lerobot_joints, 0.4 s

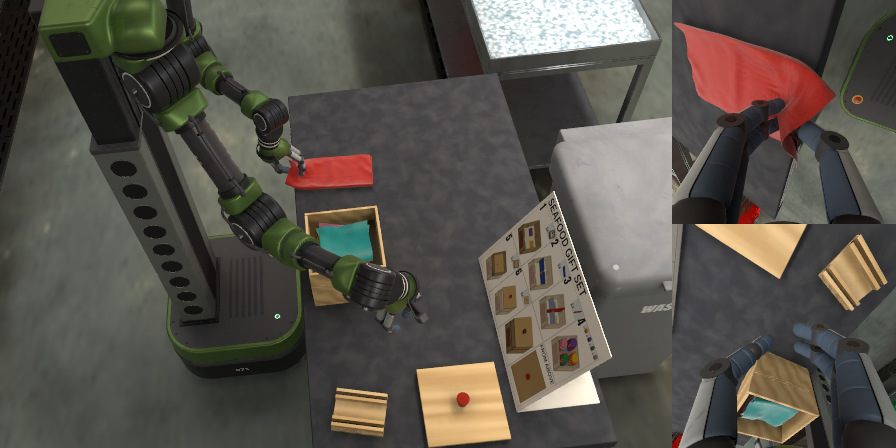R joints 47 27 84 40 -101 109, 509 -571 202, 0 0 -100, -82 -58 0, 21, tips 0 -20 146, 12 18 146, -12 18 147. L joints -49 -20 110 9 -97 53, 293 31 28, 48 2 -88, -88 -7 -48, 0, tips 0 5 147, 12 -8 148, -12 -7 148. Torso joints 717. Base. Camera 404 -1271 1566, -1 58 -81, 99 -8 -7
{"right_j1.pos": 46.6, "right_j2.pos": 26.9, "right_j3.pos": 83.6, "right_j4.pos": 40.4, "right_j5.pos": -100.5, "right_j6.pos": 109.4, "right_grip.pos": 17, "right_thumb_x.pos": 0.0, "right_thumb_y.pos": -19.7, "right_thumb_z.pos": 145.7, "right_index_x.pos": 11.5, "right_index_y.pos": 18.4, "right_index_z.pos": 146.2, "right_middle_x.pos": -11.5, "right_middle_y.pos": 18.4, "right_middle_z.pos": 147.0, "left_j1.pos": -48.7, "left_j2.pos": -19.5, "left_j3.pos": 110.0, "left_j4.pos": 9.5, "left_j5.pos": -96.7, "left_j6.pos": 53.3, "left_grip.pos": 0, "left_thumb_x.pos": 0.0, "left_thumb_y.pos": 5.2, "left_thumb_z.pos": 146.9, "left_index_x.pos": 11.5, "left_index_y.pos": -7.5, "left_index_z.pos": 147.9, "left_middle_x.pos": -11.5, "left_middle_y.pos": -6.5, "left_middle_z.pos": 147.7, "t1.pos": 716.9, "forward.pos": 0.0, "left.pos": 0.0, "turn_left.pos": 0.0}

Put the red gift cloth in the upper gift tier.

{"right_j1.pos": 46.6, "right_j2.pos": 26.9, "right_j3.pos": 83.6, "right_j4.pos": 40.4, "right_j5.pos": -100.5, "right_j6.pos": 109.4, "right_grip.pos": 17, "right_thumb_x.pos": 0.0, "right_thumb_y.pos": -19.9, "right_thumb_z.pos": 145.4, "right_index_x.pos": 11.5, "right_index_y.pos": 18.5, "right_index_z.pos": 146.1, "right_middle_x.pos": -11.5, "right_middle_y.pos": 18.4, "right_middle_z.pos": 146.2, "left_j1.pos": -44.0, "left_j2.pos": -17.2, "left_j3.pos": 112.5, "left_j4.pos": 16.4, "left_j5.pos": -99.8, "left_j6.pos": 64.1, "left_grip.pos": 0, "left_thumb_x.pos": 0.0, "left_thumb_y.pos": -9.5, "left_thumb_z.pos": 139.4, "left_index_x.pos": 11.5, "left_index_y.pos": 5.0, "left_index_z.pos": 142.3, "left_middle_x.pos": -11.5, "left_middle_y.pos": 5.0, "left_middle_z.pos": 142.3, "t1.pos": 716.9, "forward.pos": 0.2, "left.pos": 0.0, "turn_left.pos": 0.0}
